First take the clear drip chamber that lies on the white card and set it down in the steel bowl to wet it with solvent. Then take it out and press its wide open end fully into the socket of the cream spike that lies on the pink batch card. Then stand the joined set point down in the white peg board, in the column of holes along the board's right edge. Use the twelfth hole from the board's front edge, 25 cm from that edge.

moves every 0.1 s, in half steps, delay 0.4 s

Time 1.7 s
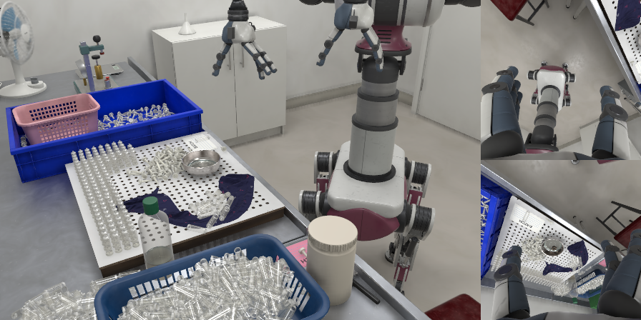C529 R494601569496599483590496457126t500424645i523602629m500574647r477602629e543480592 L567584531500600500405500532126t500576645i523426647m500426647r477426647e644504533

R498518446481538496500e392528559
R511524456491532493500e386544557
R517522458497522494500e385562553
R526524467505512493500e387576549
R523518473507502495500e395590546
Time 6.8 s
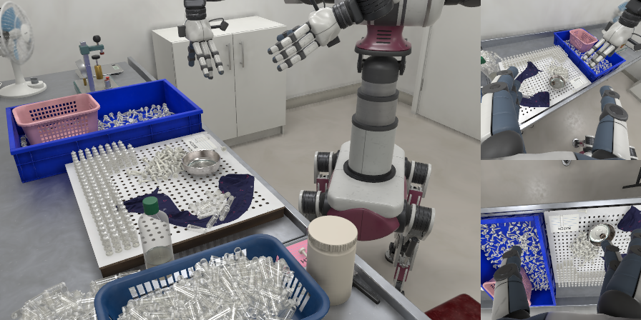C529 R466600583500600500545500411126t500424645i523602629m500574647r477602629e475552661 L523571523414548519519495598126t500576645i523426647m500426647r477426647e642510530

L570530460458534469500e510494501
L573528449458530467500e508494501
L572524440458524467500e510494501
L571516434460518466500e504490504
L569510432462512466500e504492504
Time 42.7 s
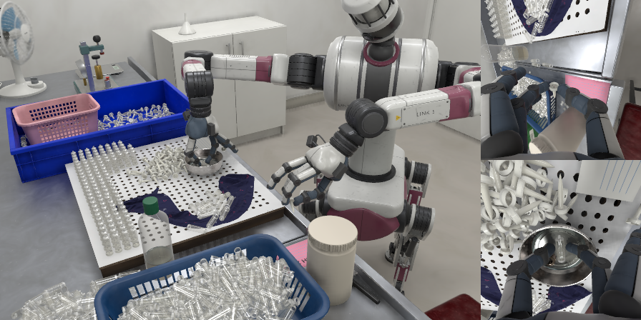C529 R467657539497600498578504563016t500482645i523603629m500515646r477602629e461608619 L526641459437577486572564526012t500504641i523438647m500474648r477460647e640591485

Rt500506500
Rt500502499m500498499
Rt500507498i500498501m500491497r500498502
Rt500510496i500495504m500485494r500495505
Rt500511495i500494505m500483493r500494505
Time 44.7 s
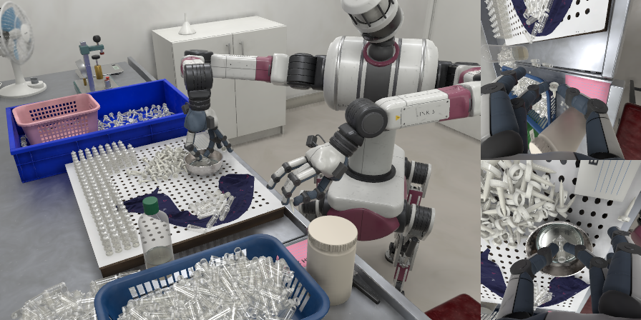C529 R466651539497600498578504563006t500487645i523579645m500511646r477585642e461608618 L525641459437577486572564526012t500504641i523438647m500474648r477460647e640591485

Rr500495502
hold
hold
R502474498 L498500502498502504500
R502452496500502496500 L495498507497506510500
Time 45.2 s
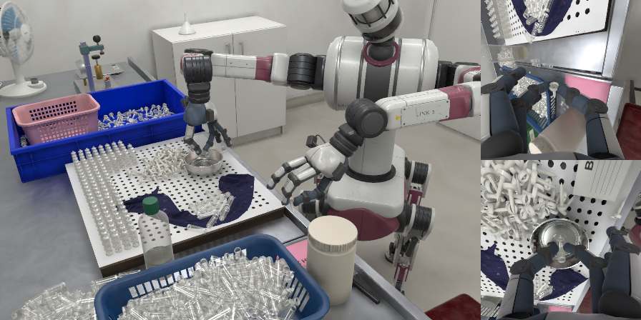C529 R467646539497600498578504563006t500487645i523578645m500511646r477580644e461606617 L526641459437577486572564526012t500504641i523438647m500474648r477460647e640591485

R509450489500508486500e498492478 L493498509498508514500e509506495
R514466482503512475500 L491498511498510518500e521520490
R516482478502516468500 L489498511498510520500e525526489
R517490474502516466500 L489500513499510522500e523532487
R517494476502518468500 L489494513497510523500e523528491
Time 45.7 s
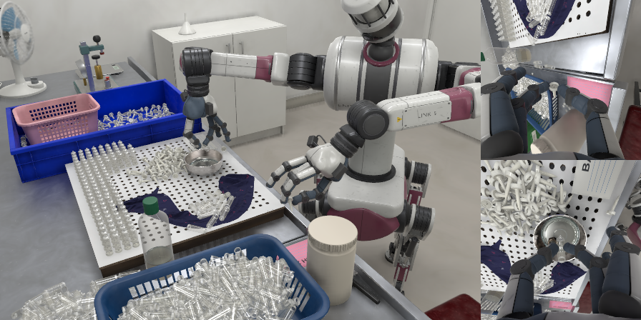C529 R467640538499600498579502562006t500487645i523578645m500511646r477578645e461605616 L525640460433573487570568523012t500504641i523438647m500474648r477460647e641592485

R518498478502518468500 L490498515497512523500e519534492
R517500476500518466500 L489500513497512523500e517538492
R517500476500516466500 L489500513499512522500
R517500476502516468500 L487498513499510522500
R517498476502518468500 L487498513499510522500
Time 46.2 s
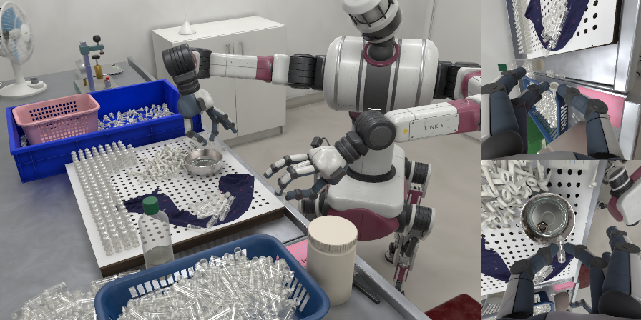C529 R472636533527596498584478549006t500487645i523578645m500511646r477578645e461604610 L522639463420560492558580516012t500504641i523438647m500474648r477460647e646598482

R518498478502518466500 L488498515497512523500
R518500478500518466500 L487500513496512521500
R518502478500518468500 L487498512497512523500
R518500478500516468500 L487498513497512523500
R520500478502516466500 L487498513499510522500
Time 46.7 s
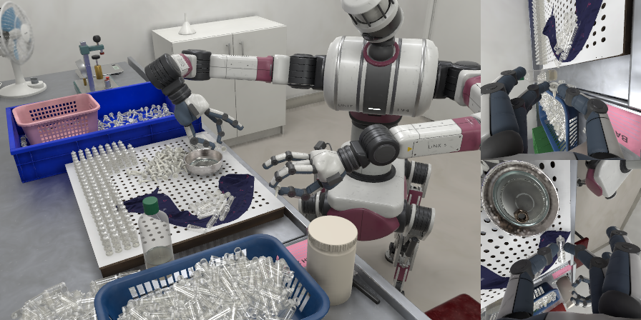C529 R477635526554584493580452536006t500487645i523578645m500511646r477578645e461604606 L518638467410543499542590509012t500504641i523438647m500474648r477460647e649608481

R520500478502518466500 L487498513499510522500
R518500478502518466500 L487498513497512523500
R520500478500518466500 L487500513497512523500
R520500478500516468500 L485500514497510523500
R520500480502516468500 L484498516497510523500
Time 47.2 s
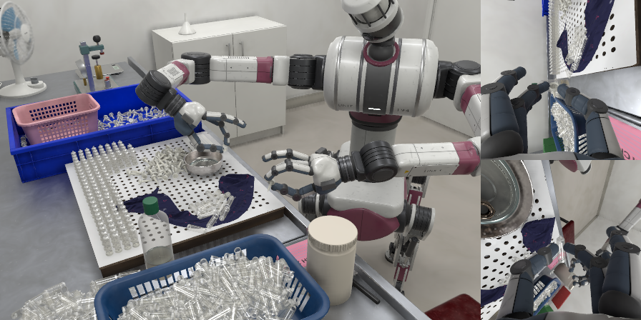C529 R483635520575565485566429524006t500487645i523578645m500511646r477578645e460606605 L515637471403525508525597503012t500504641i523438647m500474648r477460647e649625481

R520500478502518466500 L482496522497510523500
R520502478502518466500 L481500524498510520500
R520500480500518466500 L475500529498508514500
R522500477500516468500 L474500533499504508500
R522500477500518468500 L476498533
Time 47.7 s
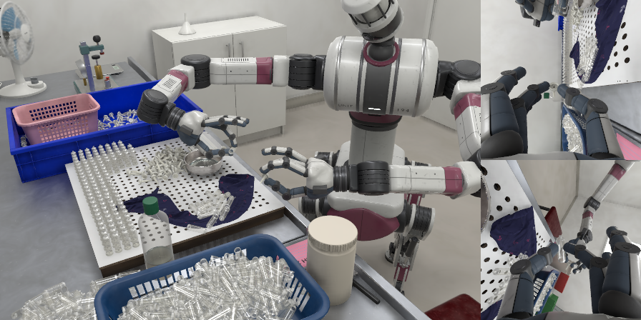C529 R488634514587541473545412513006t500487645i523578645m500511646r477578645e460610606 L511636475402506517505600498012t500504641i523438647m500474648r477460647e644644487

R523502475502518466500 L483500526500500502500
R527500471502516466500 L490500515
R532500464501516470500
R533500458502512480500
R531500458501506488500
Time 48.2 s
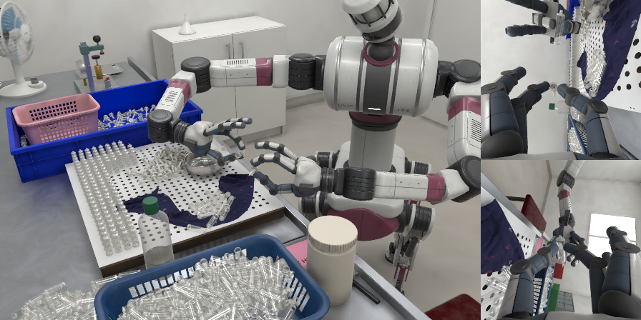C529 R494634508590514460518402507006t500487645i523578645m500511646r477578645e460613607 L505636482402497521496600497012t500504641i523438647m500474648r477460647e637652493

R532500460
R526502465500502498500
R516500478
hold
hold
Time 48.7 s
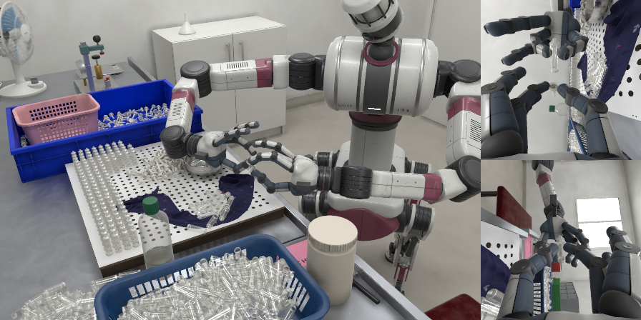C529 R502633498587497451499400505006t500487645i523578645m500511646r477578645e460615604 L504636484402497521496600497012t500504641i523438647m500474648r477460647e636653493

hold
R502500500
hold
R502502500
hold
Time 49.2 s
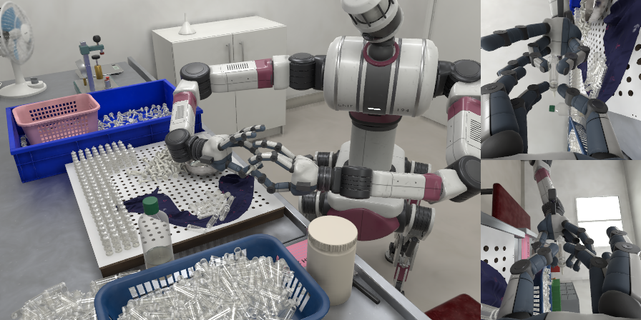C529 R505633494587496451499400505006t500487645i523578645m500511646r477578645e460616599 L504636484402497521496600497012t500504641i523438647m500474648r477460647e636653493

hold
hold
hold
R498498498
hold
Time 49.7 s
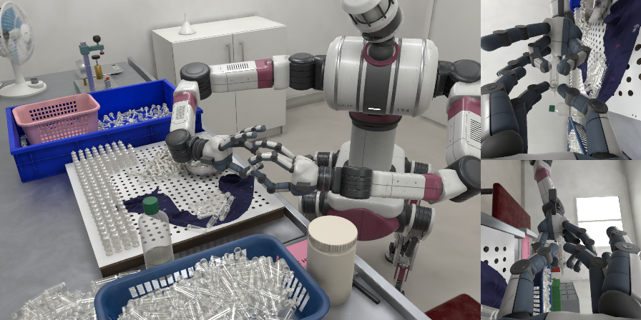C529 R505634494587497451499400505006t500487645i523578645m500511646r477578645e460616599 L504636484402497521496600497012t500504641i523438647m500474648r477460647e636653493

R498498498502500500500
R498500498
R498500498
R498500498
R500500498
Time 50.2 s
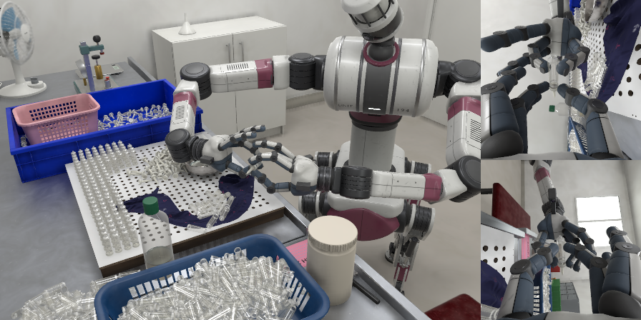C529 R505633494587497451499400505006t500487645i523578645m500511646r477578645e460616599 L504636484402497521496600497012t500504641i523438647m500474648r477460647e636653493

hold
hold
hold
hold
hold
